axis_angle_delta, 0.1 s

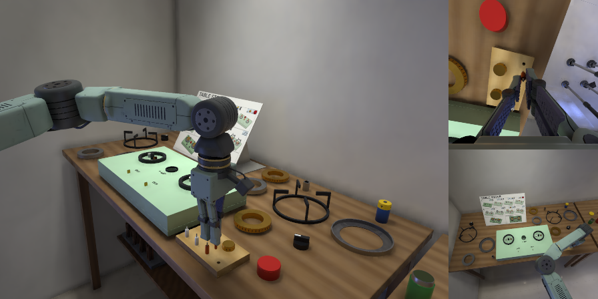R 687 -295 86, 0 0 -100, -100 -3 0, 8. Base. Camera 265 -633 445, 76 57 -31, 61 -79 3

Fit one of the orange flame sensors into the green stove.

position: 0.4 3.7 3.2; rotation: 0.00 0.00 -1.00 2.5; gripper: 0.6
